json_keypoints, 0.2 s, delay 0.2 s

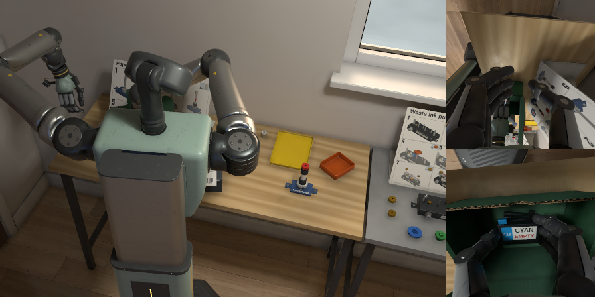R 393 130 64, 0 1 -100, 17 98 1, 63, tips 0 -44 145, 23 28 146, 0 37 147, -23 36 147. L 513 408 184, -5 -26 -96, 98 -18 0, 24, tips 0 22 145, 23 -20 146, 0 -20 146, -23 -20 146. Base. Camera -951 -254 1430, 72 5 -69, 9 -100 2
{"right": {"points": [393.3, 128.0, 183.7, 386.1, 88.6, 63.1, 400.5, 170.5, 64.2], "thumb": [0.0, -43.6, 144.7], "index": [23.0, 28.2, 146.2], "middle": [0.0, 37.3, 146.9], "ring": [-23.0, 36.5, 147.0]}, "left": {"points": [518.4, 439.1, 300.2, 534.2, 404.1, 184.4, 491.0, 412.1, 184.4], "thumb": [0.0, 21.8, 145.0], "index": [23.0, -19.9, 146.4], "middle": [0.0, -19.9, 146.4], "ring": [-23.0, -19.9, 146.4]}, "base": [0.0, 0.0, 0.000]}

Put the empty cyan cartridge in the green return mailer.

{"right": {"points": [393.3, 128.0, 183.8, 385.7, 85.7, 63.2, 401.1, 173.3, 64.4], "thumb": [0.0, -47.9, 144.7], "index": [23.0, 33.4, 146.2], "middle": [0.0, 42.0, 146.9], "ring": [-23.0, 41.2, 147.1]}, "left": {"points": [518.4, 439.0, 300.2, 534.4, 404.0, 184.4, 490.9, 412.0, 184.5], "thumb": [0.0, 21.8, 144.6], "index": [23.0, -20.2, 146.5], "middle": [0.0, -20.2, 146.5], "ring": [-23.0, -20.2, 146.5]}, "base": [0.1, -0.1, 0.000]}
